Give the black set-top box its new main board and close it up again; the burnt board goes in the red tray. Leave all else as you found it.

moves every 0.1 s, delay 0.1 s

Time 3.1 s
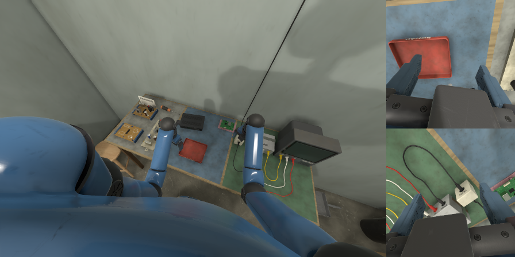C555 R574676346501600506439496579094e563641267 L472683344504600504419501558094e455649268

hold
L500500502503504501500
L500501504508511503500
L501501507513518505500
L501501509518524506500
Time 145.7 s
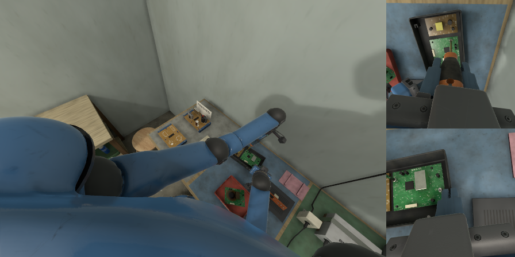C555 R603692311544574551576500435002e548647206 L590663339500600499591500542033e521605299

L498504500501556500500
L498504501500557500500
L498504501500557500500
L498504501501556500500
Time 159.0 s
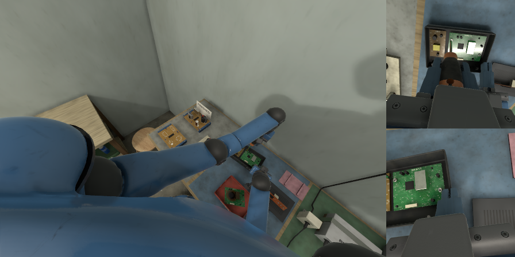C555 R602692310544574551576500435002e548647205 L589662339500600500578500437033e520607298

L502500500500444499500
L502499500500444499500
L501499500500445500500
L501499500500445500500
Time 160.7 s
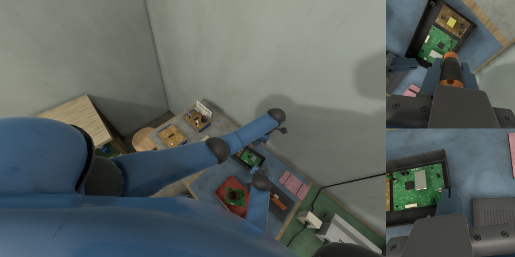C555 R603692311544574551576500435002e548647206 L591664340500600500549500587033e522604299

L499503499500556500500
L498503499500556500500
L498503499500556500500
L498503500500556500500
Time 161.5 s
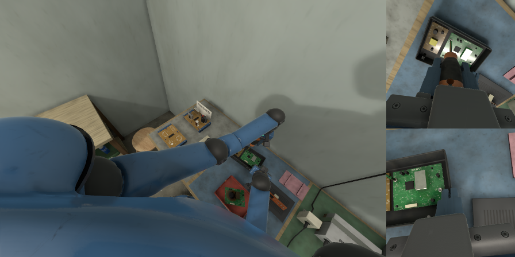C555 R603692311544574552576500435002e548647206 L590664339500600500586500449033e521606299

L499503502500556500500
L499503501501556500500
L499503501501556500500
L500503502501557500500
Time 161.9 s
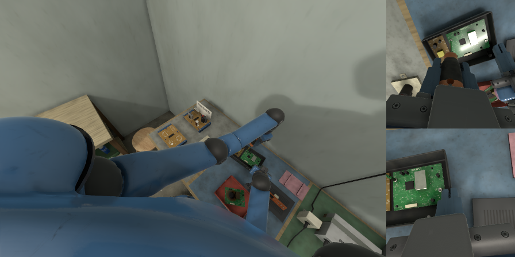C555 R603692311544574552576500435002e548647206 L589664340500600500518500402033e521606299

L500503502500557500500
L500503502500556500500
L500503501501556500500
L501503501501556499500
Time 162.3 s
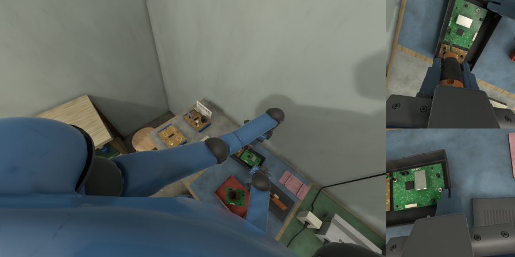C555 R603692311544573552576500435002e548647206 L589664340500600499438500422033e521605300

L501503501500557500500
L501503501500557500500
L501502501500552499500
L500499500501532499500
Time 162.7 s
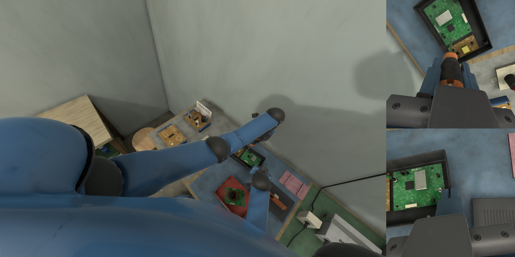C555 R603692311544573552576500435002e548647206 L590664340500600500400500506033e521604300

L500495500501508500500
L500495500500479500500
L499497500500455500500
L498499500500446500500
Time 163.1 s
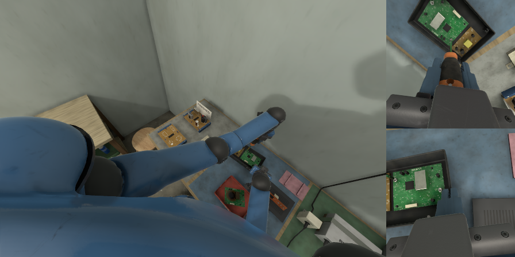C555 R602692310544574551576500435002e548647205 L590662340500600500400500510033e521605299

L498499499500445500500
L498499499500445500500
L499499499500444500500
L499499499500444500500
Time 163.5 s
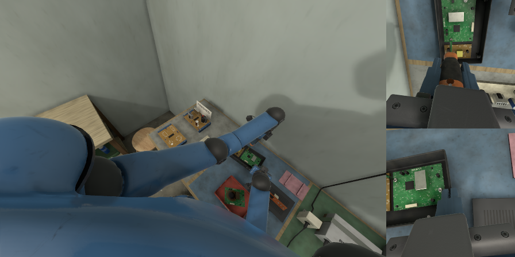C555 R602692310544574551576500435002e548647205 L589662340500600500434500425033e520606299

L499500498500444500500
L500500498500444500500
L500500498499445500500
L500499498499445500500
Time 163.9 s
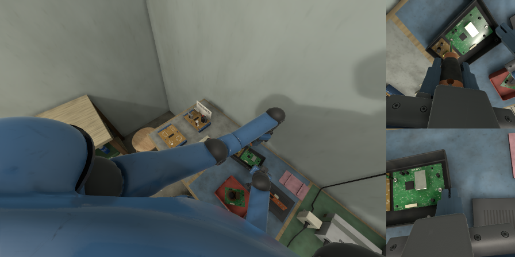C555 R602692310544574551576500435002e548647205 L589662340500600500514500401033e520606299

L500499499500444500500
L501499499500444500500
L501500499500444500500
L502500499500444500500
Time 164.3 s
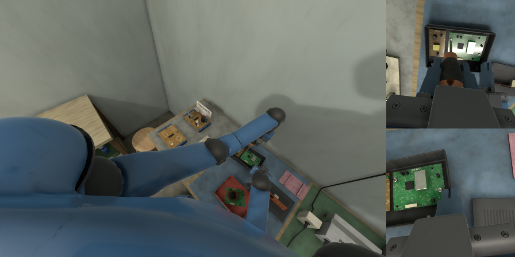C555 R602692310544574551576500435002e548647205 L589662339500600500578500437033e520606299

L502499499500445500500
L501499500500445500500
L501499500500444500500
L501499500500444500500
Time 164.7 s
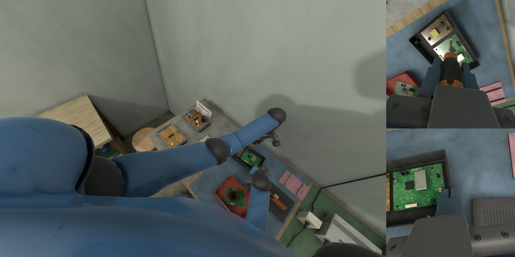C555 R602692310544574551576500435002e548647205 L590662339500600500599500517033e521605299

L501499501500444500500
L501500501500445500500
L500500501501448500500
L500504500501468500500
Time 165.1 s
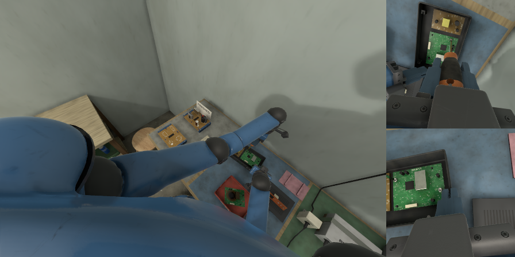C555 R602692310544574551576500435002e548647205 L590662339500600500552500586033e521604299

L500507500500493500500
L500505499500522500500
L499503499500545500500
L499503499500555500500
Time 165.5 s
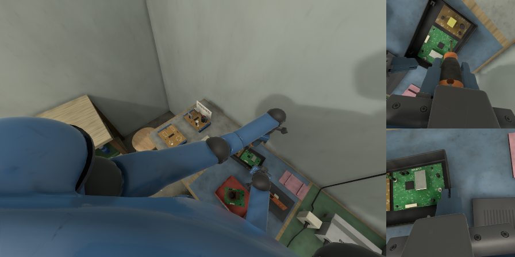C555 R603692311544574551576500435002e548647206 L591664339500600500539500592033e522604299

L498503499500557500500
L498503499500557500500
L498503500500557500500
L498503500500557500500
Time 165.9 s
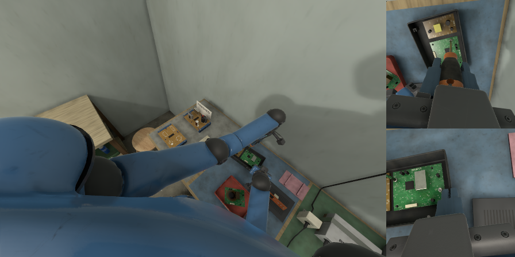C555 R603692311544574551576500435002e548647206 L590664339500600500595500532033e521605299

L498503500500557500500
L498503501500557500500
L498503501500556500500
L498503501501556500500
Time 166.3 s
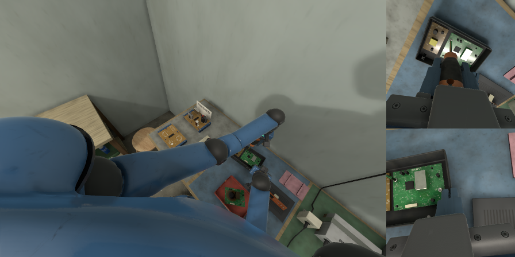C555 R603692311544574551576500435002e548647206 L590664339500600500586500449033e521606299

L499503501501557500500
L499503502501557500500
L499503502500557500500
L500503502500556500500
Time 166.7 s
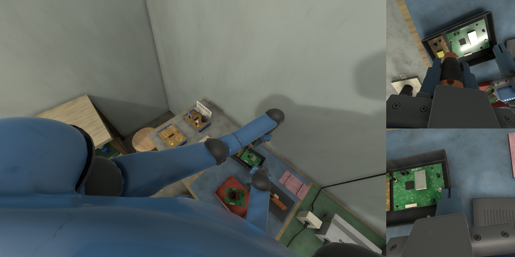C555 R603692311544574551576500435002e548647206 L589664340500600500507500400033e520606299

L500503502501556500500
L500503501501557500500
L500503501501557500500
L501503502501557500500
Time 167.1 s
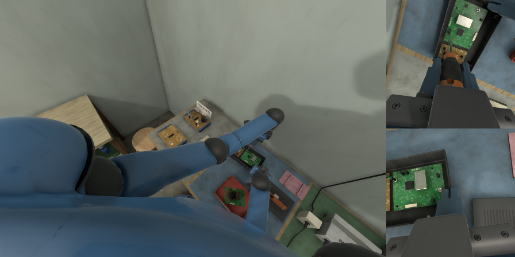C555 R603692311544574552576500435002e548647206 L589664340500600500438500422033e521606299

L501503502500557500500
L501503501500556500500
L501503500501552499500
L500503500501533499500
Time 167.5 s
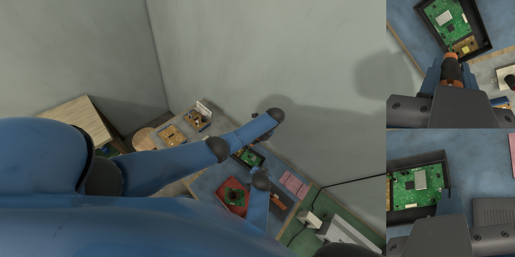C555 R603692310544574552576500435002e548647206 L590664340500600500400500505033e521604300

L500503501500512500500
L500503501500503500500
hold
L500502500
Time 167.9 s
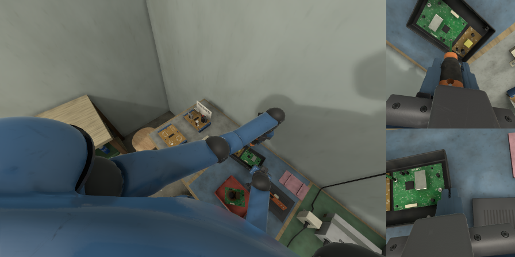C555 R603692311544573552576500435002e548647206 L590664340500600500403500525033e522604300

L500499500
L500495500501496499500
L499494500500476500500
L498497500500456500500
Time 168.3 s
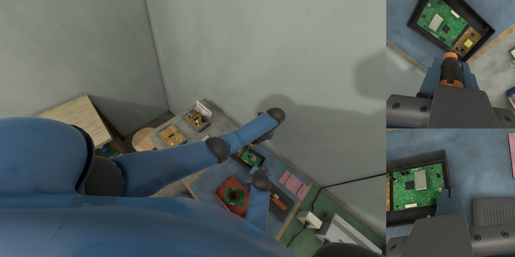C555 R602692310544574551576500435002e548647205 L590663340500600500401500517033e521605299

L498499500500447500500
L498500499500445500500
L499499499500444500500
L499499499500444500500
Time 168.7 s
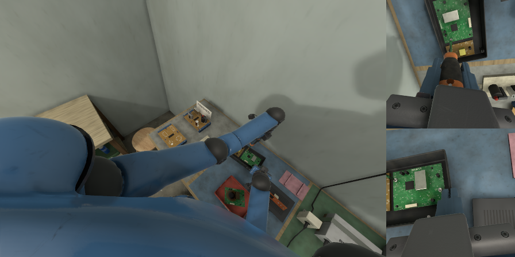C555 R602692310544574551576500435002e548647205 L589663340500600500420500440033e520606299

L499499499499445500500
L499500499499445500500
L500500499500444500500
L500500498500444500500
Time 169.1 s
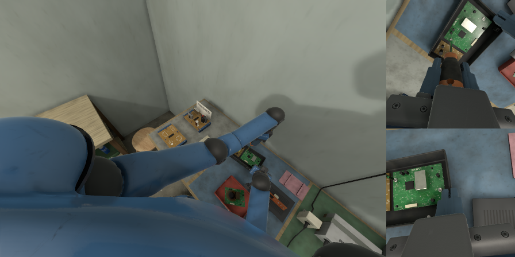C555 R602692310544574551576500435002e548647205 L589663340500600500481500402033e520606299

L500499498500445500500
L500499498500444500500
L501500499500444500500
L501500499500445500500
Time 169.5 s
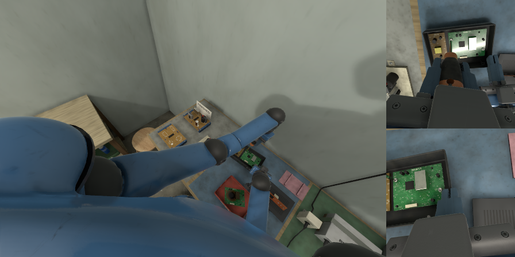C555 R602692310544574551576500435002e548647205 L589663339500600500571500429033e520606299

L501499499500445500500
L501499499500444500500
L502499500500444499500
L502499500500445499500
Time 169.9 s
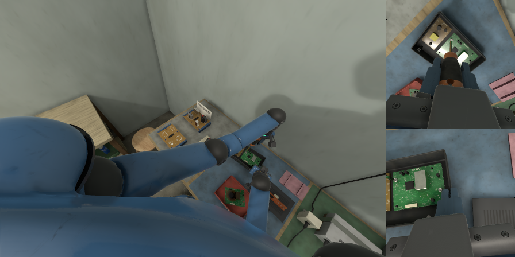C555 R602692310544574551576500435002e548647205 L590663339500600500600500496033e521606298

L501499500500445500500
L501499501500444500500
L501499501500444500500
L500500501500448500500
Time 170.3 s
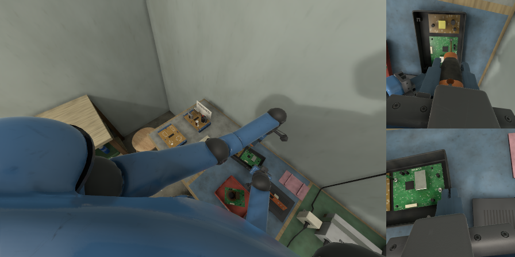C555 R602692310544574551576500435002e548647205 L590663339500600500569500573033e521605299

L500504501500468500500
L500508500500492500500
L499505499500515500500
L499503499500531500500
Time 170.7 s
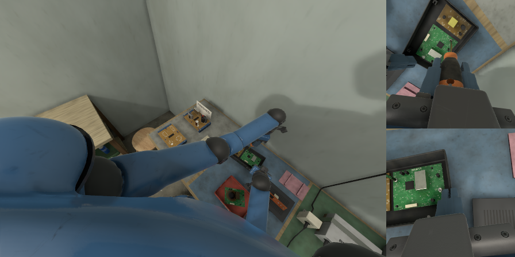C555 R602692310544574551576500435002e548647205 L591664340500600500527500596033e522604299

L499503499500537500500
L499503499500538500500
L499503499500539500500
L499503499500536500500
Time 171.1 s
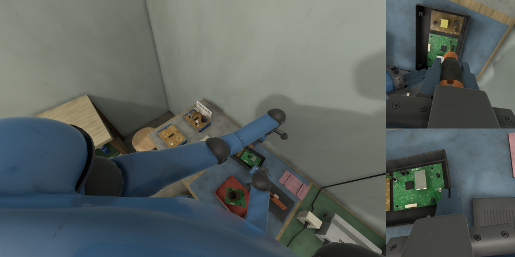C555 R603692311544574551576500435002e548647206 L591664339500600500570500571033e522605299

L499503499500523500500
L499503500
hold
hold
